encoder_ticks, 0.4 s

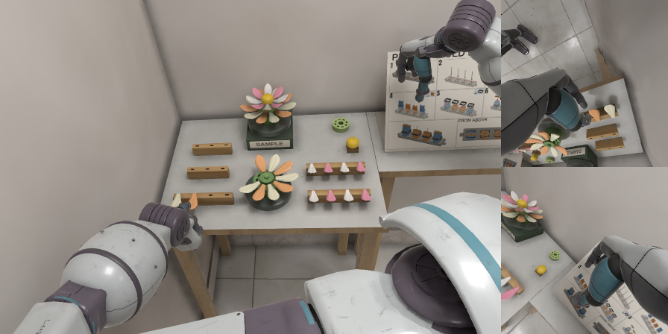R joints 61 37 -35 119 35 -101 45, 681 -164 250, 0 0 -100, 100 0 0, 46, tips 22 12 153, 22 103 155, 8 54 93. L joints 92 89 -106 114 -109 30 26, 600 496 77, 92 -21 -34, 36 9 93, 5, tips 21 -40 153, 24 -76 155, 8 -54 93. Torso joints 527. Base. Camera -100 410 928, 68 -10 -72, -25 -96 -11
2745,2464,1649,3402,2449,897,2559,46,22,12,153,22,103,155,8,54,93,3094,3061,846,3350,806,2384,2344,5,21,-40,153,24,-76,155,8,-54,93,527,0,0,2048

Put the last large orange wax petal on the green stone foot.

2745,2464,1649,3403,2449,897,2560,46,22,13,153,22,104,155,8,54,93,3080,3043,842,3334,778,2370,2375,5,21,-40,153,23,-76,155,8,-55,93,527,0,0,2048
